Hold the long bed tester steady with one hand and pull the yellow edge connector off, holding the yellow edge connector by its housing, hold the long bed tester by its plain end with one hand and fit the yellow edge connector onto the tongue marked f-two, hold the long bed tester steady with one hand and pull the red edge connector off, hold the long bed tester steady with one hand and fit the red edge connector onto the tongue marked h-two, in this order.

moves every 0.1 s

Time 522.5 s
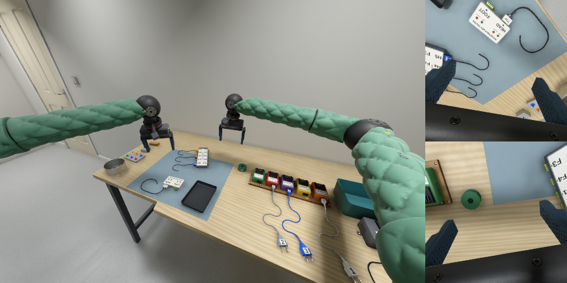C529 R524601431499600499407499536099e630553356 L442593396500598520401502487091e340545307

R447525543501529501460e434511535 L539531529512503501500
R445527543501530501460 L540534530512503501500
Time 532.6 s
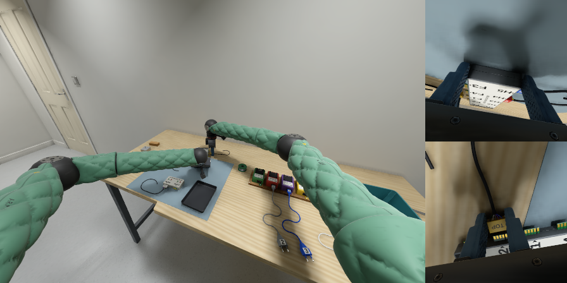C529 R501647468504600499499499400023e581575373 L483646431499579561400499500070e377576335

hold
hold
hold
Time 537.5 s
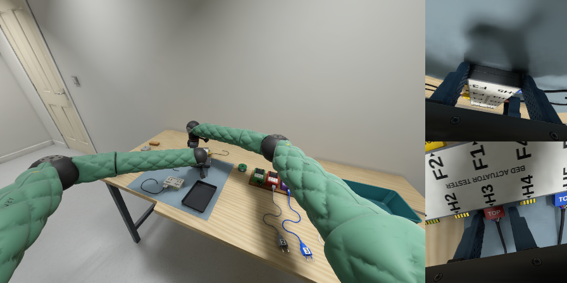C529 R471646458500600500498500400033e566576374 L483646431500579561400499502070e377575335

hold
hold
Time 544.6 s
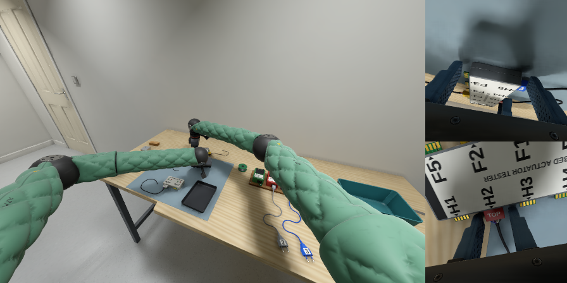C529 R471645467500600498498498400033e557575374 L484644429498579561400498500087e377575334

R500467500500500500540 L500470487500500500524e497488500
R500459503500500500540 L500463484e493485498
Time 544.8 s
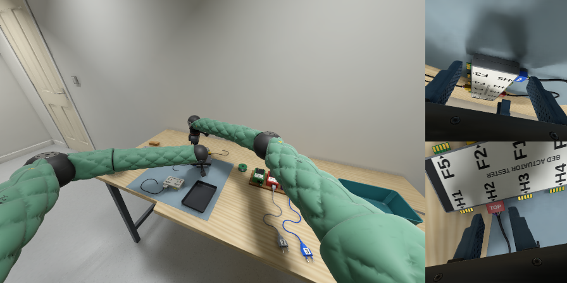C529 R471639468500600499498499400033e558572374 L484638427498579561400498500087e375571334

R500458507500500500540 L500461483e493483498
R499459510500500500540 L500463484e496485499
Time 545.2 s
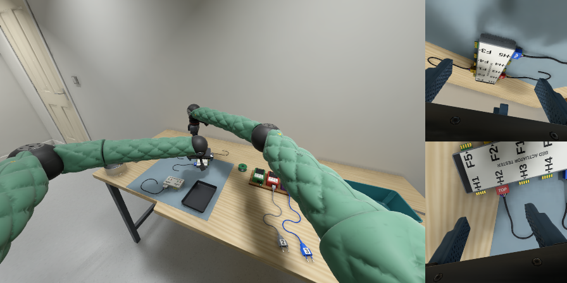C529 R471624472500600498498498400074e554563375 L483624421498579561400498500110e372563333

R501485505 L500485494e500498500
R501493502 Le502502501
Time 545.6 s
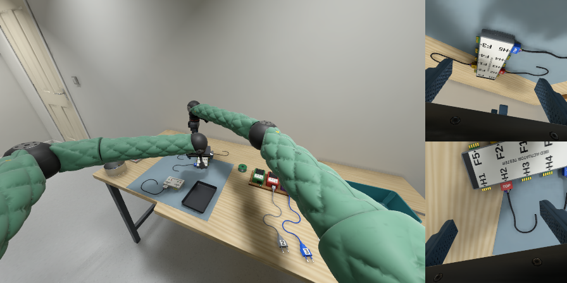C529 R471619474500600498498498400110e551562375 L483620419498579561400498499110e371562332

hold
hold
hold
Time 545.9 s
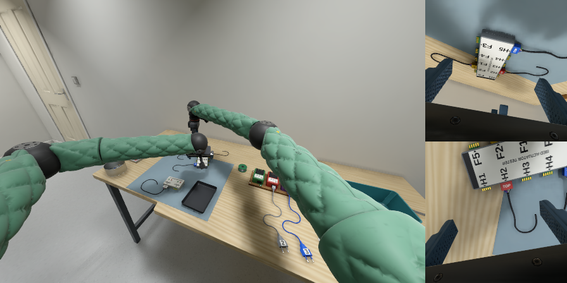C529 R471619474500600498498498400110e552562375 L484620419498579561400498499110e371562332

L500499499
R500499498 L499499499
hold
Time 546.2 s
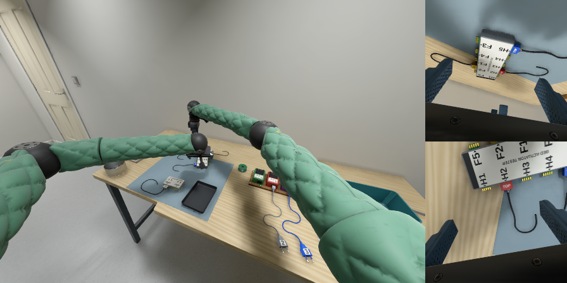C529 R471619474500600498498498400110e552562375 L483620419498579561400498500110e371562332

hold
hold
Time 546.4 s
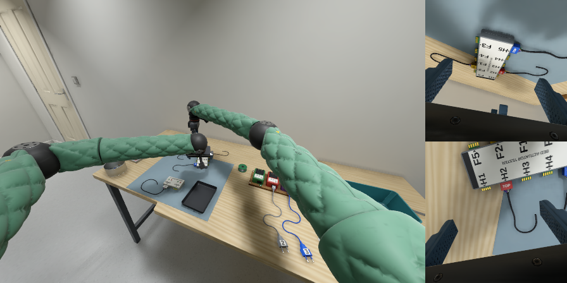C529 R471619474500600498498498400110e552562375 L483620419498579561400498500110e371562332

hold
hold
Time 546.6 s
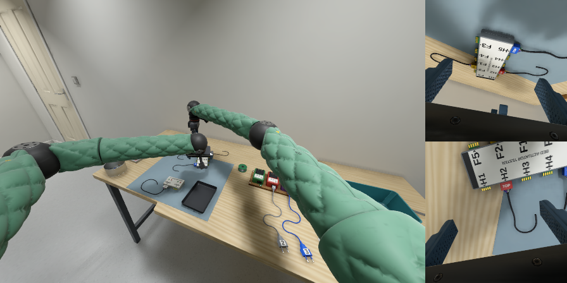C529 R471619474500600498498498400110e552562375 L483620419498579561400498500110e371562332

hold
hold
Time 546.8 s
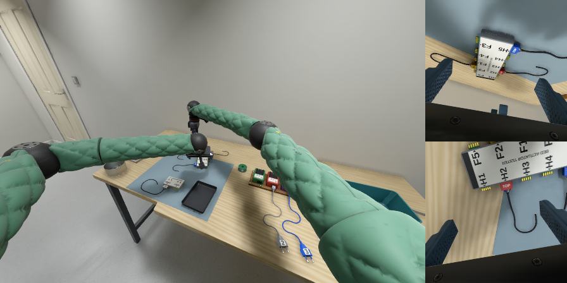C529 R471619474500600498498498400110e552562375 L483620419498579561400498500110e371562332

hold
hold
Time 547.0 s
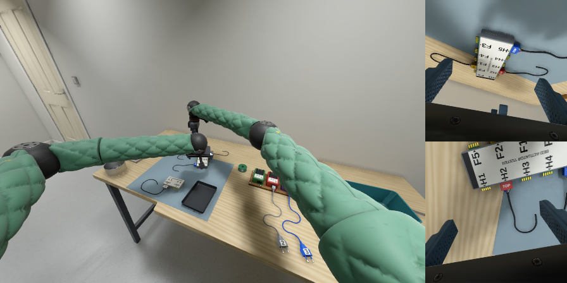C529 R471619474500600498498498400110e552562375 L483620419498579561400498500110e371562332

done
